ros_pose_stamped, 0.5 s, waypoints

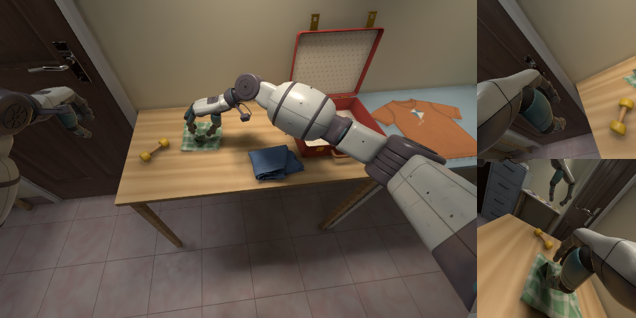R 746 78 62, 4 30 -95, 16 94 31, 38, tips 21 29 153, 30 87 155, 6 87 154. L 686 405 185, 20 4 -98, -96 -18 -20, 41, tips 22 -27 153, 29 -88 155, 6 -88 155. Base. Head -6 54. Camera 210 -8 599, 59 -6 -81, -10 -99 0
right_pose: {position: {x: 0.7459, y: 0.0775, z: 0.0625}, orientation: {x: 0.081, y: 0.984, z: 0.156, w: 0.009}}
right_gripper: {position: 0.0380}
right_thumb: {thumb_x: 0.0214, thumb_y: 0.0287, thumb_z: 0.1530}
right_index: {index_x: 0.0296, index_y: 0.0874, index_z: 0.1551}
right_middle: {middle_x: 0.0058, middle_y: 0.0868, middle_z: 0.1542}
left_pose: {position: {x: 0.6856, y: 0.4046, z: 0.1847}, orientation: {x: -0.765, y: 0.636, z: -0.065, w: 0.080}}
left_gripper: {position: 0.0406}
left_thumb: {thumb_x: 0.0216, thumb_y: -0.0272, thumb_z: 0.1534}
left_index: {index_x: 0.0295, index_y: -0.0883, index_z: 0.1549}
left_middle: {middle_x: 0.0056, middle_y: -0.0881, middle_z: 0.1550}
base: {forward: 0.0000, left: 0.0000, turn_left: 0.000}
head: {pan: -0.104, tilt: 0.942}

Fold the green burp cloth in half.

right_pose: {position: {x: 0.7434, y: 0.0784, z: 0.0376}, orientation: {x: 0.081, y: 0.984, z: 0.155, w: 0.009}}
right_gripper: {position: 0.0379}
right_thumb: {thumb_x: 0.0215, thumb_y: 0.0291, thumb_z: 0.1530}
right_index: {index_x: 0.0297, index_y: 0.0879, index_z: 0.1551}
right_middle: {middle_x: 0.0057, middle_y: 0.0871, middle_z: 0.1543}
left_pose: {position: {x: 0.6854, y: 0.4045, z: 0.1845}, orientation: {x: -0.765, y: 0.636, z: -0.066, w: 0.080}}
left_gripper: {position: 0.0410}
left_thumb: {thumb_x: 0.0216, thumb_y: -0.0273, thumb_z: 0.1534}
left_index: {index_x: 0.0298, index_y: -0.0888, index_z: 0.1547}
left_middle: {middle_x: 0.0055, middle_y: -0.0882, middle_z: 0.1549}
base: {forward: 0.0001, left: 0.0001, turn_left: 0.000}
